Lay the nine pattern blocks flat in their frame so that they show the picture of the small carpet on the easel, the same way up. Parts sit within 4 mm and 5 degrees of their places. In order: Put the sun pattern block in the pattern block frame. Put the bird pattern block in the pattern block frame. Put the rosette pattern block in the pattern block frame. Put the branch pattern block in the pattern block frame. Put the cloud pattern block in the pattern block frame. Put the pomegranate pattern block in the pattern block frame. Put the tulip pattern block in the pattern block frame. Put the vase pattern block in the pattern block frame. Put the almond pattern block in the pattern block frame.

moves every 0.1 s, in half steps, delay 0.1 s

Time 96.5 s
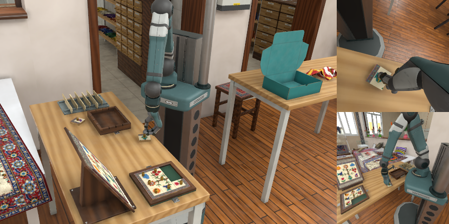C527 R481702588440580499580560500000t551550616i520542617m505541612e496565625

R496510508
hold
hold
hold
R500510500
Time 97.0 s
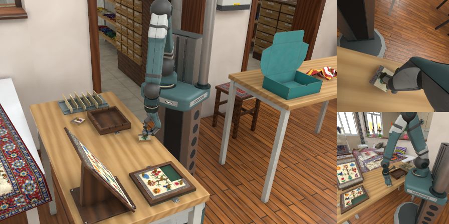C527 R480704590440580500580560500000t551550616i520542617m505541612e495566624

R499520498
R499524498
R500522500
R500516500
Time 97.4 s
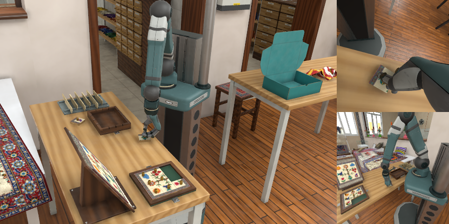C527 R480708590440580500580560500000t551550616i520542617m505541612e495567621

R500512500
hold
hold
hold
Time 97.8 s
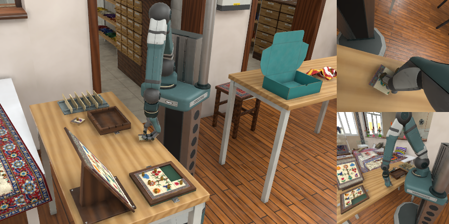C527 R480710590440580500580560500000t551550616i520542617m505541612e494569618

Rt496500501
hold
Rt496500501
Rt497500501
Rt496500501
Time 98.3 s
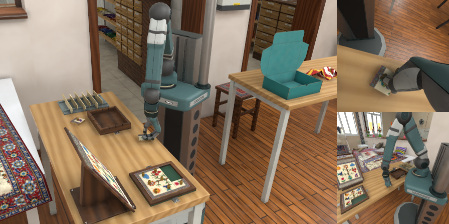C527 R480710590440580500580560500000t547550617i520542617m505541612e494569618

Rt496500501
Rt496500501
hold
hold
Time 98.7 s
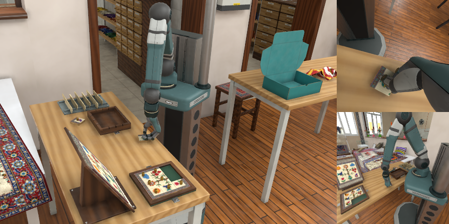C527 R480710590440580500580560500000t545550617i520542617m505541612e494569618

R500490500t498501500
R499478498
R503460491500504500500
R509448476500510500500
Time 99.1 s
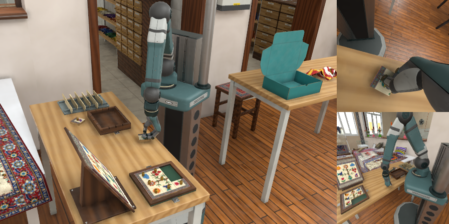C527 R480708589440580500580560500000t545550617i520543617m505541612e495568620

R519448452500518500500
R525456433500526500500
R530466422500532500500
R531474417500536500500
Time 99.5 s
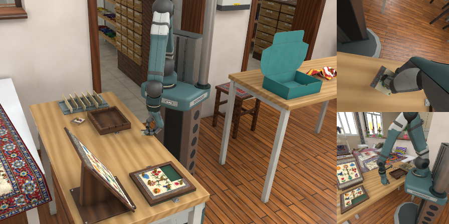C527 R484698581440580507579560491000t545550617i520543618m505541612e497565625

R531482417500540500500
R531486417500540500500
R531490417500540500500
R531494417498542501500
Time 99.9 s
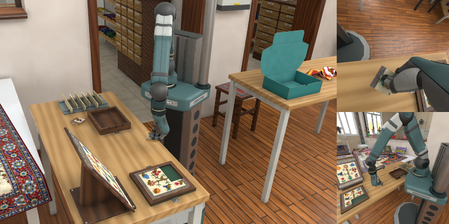C527 R491693565444580524574560470000t545550617i520543618m505541612e500569617

R531498417498542501500
R531500417498542501500
R531504419500544500500
R532508421500544500500
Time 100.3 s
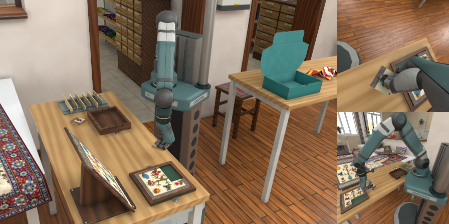C527 R498693548454580539561560449000t545550617i520543618m505541612e502576607

R530512422498544501500
R530516422498544501500
R530522428498542501500
R527528437498536501500
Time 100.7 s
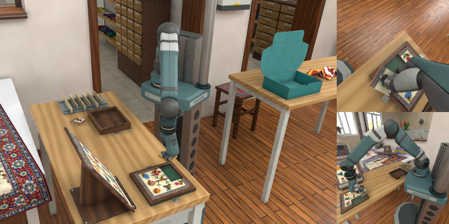C527 R506695532469580552541561432000t545550617i520543618m505541612e504587596

R521532452498528501500
R514532464498522501500
R508528479
R503522491500504500500
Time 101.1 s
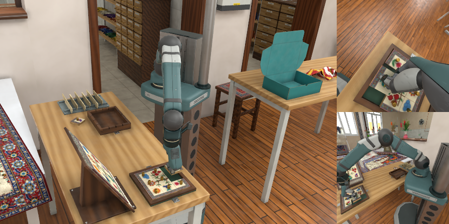C527 R511701521481580557525561425000t545550617i520543618m505541612e506597588

R502512499500502500500
hold
hold
R498498501
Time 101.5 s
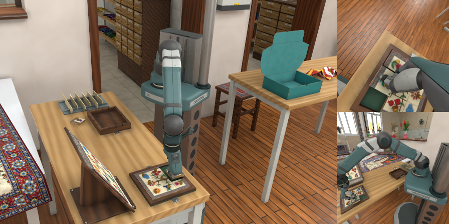C527 R512704520482579558523561424000t545550617i520543618m505541612e506600587

hold
hold
R499502498498496501500
R499506496498494501500
R499510496
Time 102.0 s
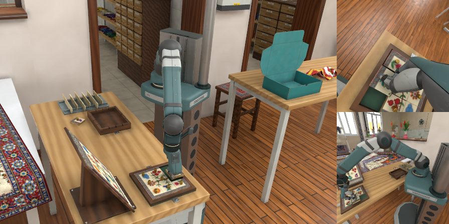C527 R511704520482580557524560424000t545550617i520543618m505541612e506600587

R499510496
R498506494500500500500
R498504494
R499508496
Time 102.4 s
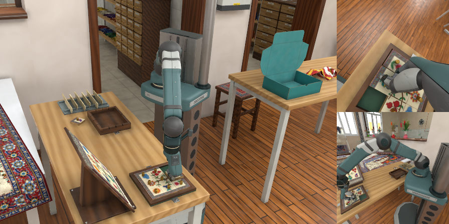C527 R511706519481580557526560424000t545550617i520543618m505541612e506601586

R499512496
R499510496
R499506498
R498504501
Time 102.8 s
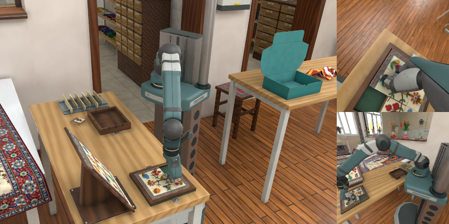C527 R511708518481580557526560424000t545550617i520543618m505541612e506603585

hold
hold
R500500500t503501499
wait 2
Rt502500499
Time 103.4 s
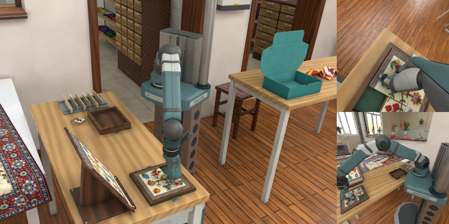C527 R511709518481580557526560424000t548551616i520542617m505541612e506604585

R500500500t503500499
hold
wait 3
R498496501
R497492499
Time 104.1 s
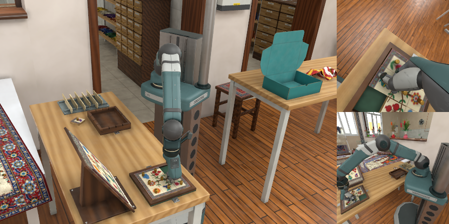C527 R511709518481580557526560424000t551551615i520542617m505541612e506604585

R497484499
R494478502
R482472516
R463468535500498500500
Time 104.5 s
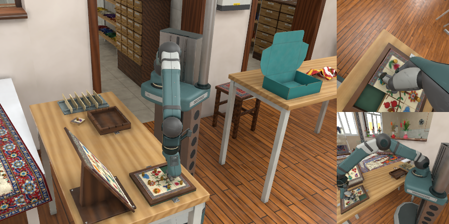C527 R510705518481580557526560424000t551551615i520542617m505541612e506602585

R440472556
R424480572500498500500
R414486579500498500500
R410488582
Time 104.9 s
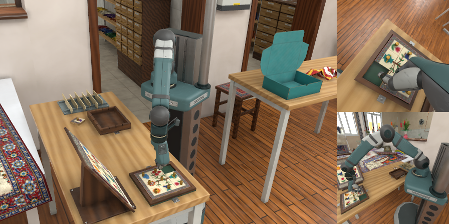C527 R496700530480580556527560424000t551551615i520542617m505541612e500591592

R409490583
R409494585502500499500
R409496585502502499500
R409496585502504499500
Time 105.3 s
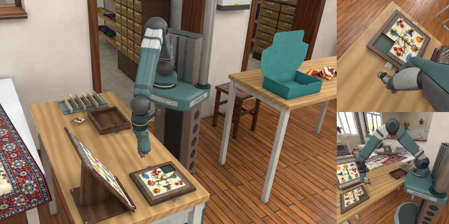C527 R477698547480580556527560424000t551551615i520542617m505541612e491581602

R409496583502506499500
R409496583500508500500
R409498585500508500500
R407498585500510500500
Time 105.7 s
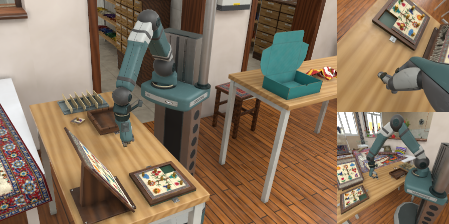C527 R458698565482580557523560423000t551551615i520542617m505541612e482576611

R407500585502510499500
R407500584500512500500
R407500585500512500500
R407500585500512500500
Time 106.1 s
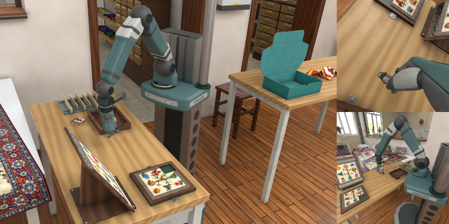C527 R438698582487580559517560422000t551551615i520542617m505541612e473573620

R407502585500512500500
R407504584500512500500
R407504584500512500500
R407506585500510500500
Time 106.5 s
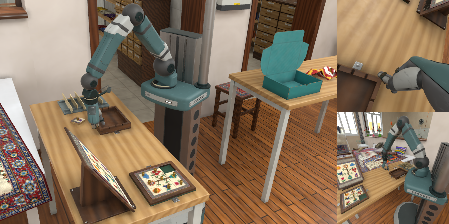C527 R419698600492580560510560421000t551551615i520542617m505541612e464573628

R405508586500510500500
R407508584500508500500
R413510577500506500500
R421512571500506500500
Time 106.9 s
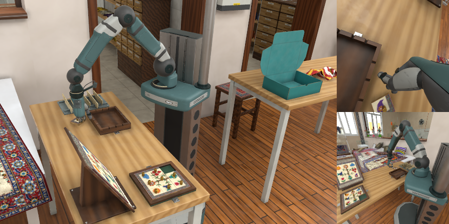C527 R400700618497580560505560420000t551551615i520542617m505541612e453577635

R434514556
R449514543
R469514528
R482512516
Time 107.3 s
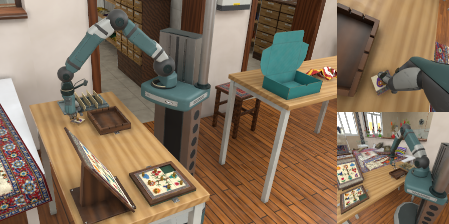C527 R387703629498580560503560420000t551551615i520542617m505541612e445582641

R494508506
hold
R499500498500502500500
hold
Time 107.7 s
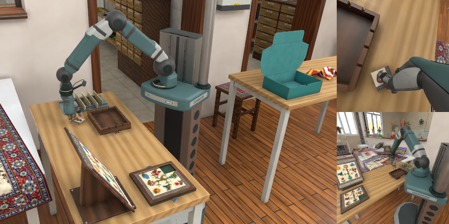C527 R386704630498580560503560420000t551551615i520542617m505541612e443584641

hold
R501510502
R501522504
R499526503
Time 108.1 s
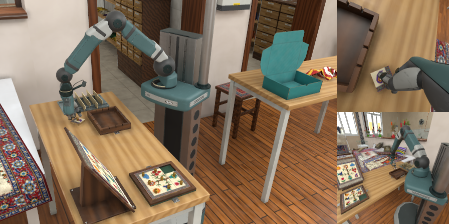C527 R386705630499580560502560420000t551551615i520542617m505541612e443584641

R500522500
R500516500
R500512500
hold
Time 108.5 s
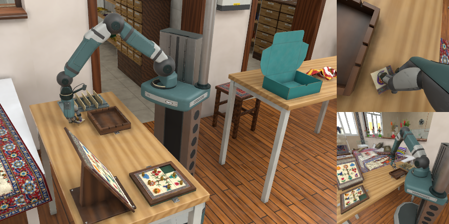C527 R386710631499580560502560420000t551551615i520542617m505541612e440587641

hold
hold
Rt496500501
hold
Rt496500501
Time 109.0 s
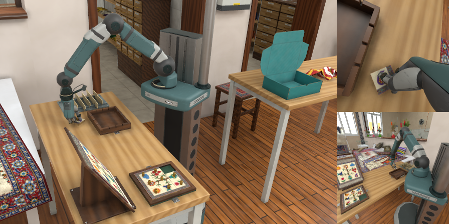C527 R386710630499580560502560420000t549551616i520542617m505541612e440587641

Rt497500501
Rt496500501
Rt496500501
hold
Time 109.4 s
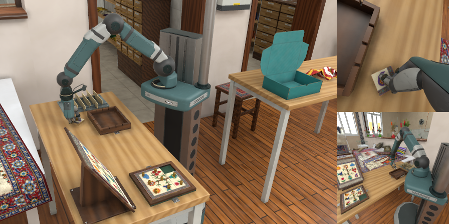C527 R386710630499580560502560420000t546551617i520542617m505541612e440587641

hold
hold
R500490500
R504478499500502500500
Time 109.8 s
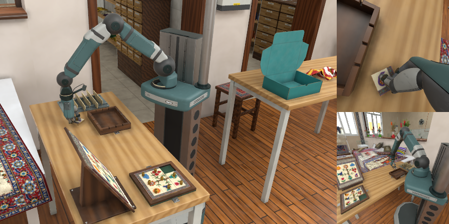C527 R386710630499580560502560420000t545551617i520542617m505541612e440587641

R512464492500508500500t498501500
R524456482500516500500
R540458469500528500500
R554464458500536500500
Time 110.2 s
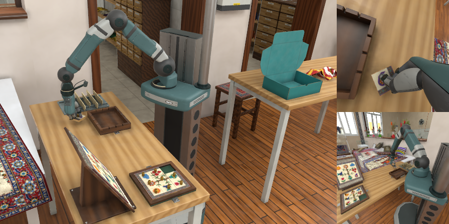C527 R389702628503580560496560420000t545551617i520543617m505541612e444583641

R560472452500542500500
R564478451500544500500
R567484452500542500500
R567486452500542500500
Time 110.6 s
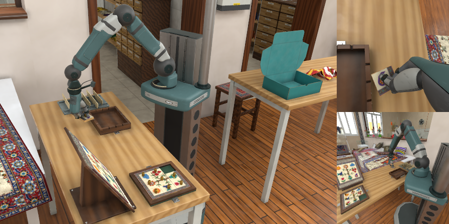C527 R403697618521580556472560425000t545551617i520543618m505541612e453576639

R566488450500542500500
R568488449499542498500
R568490449501540497500
R568492449500540500500
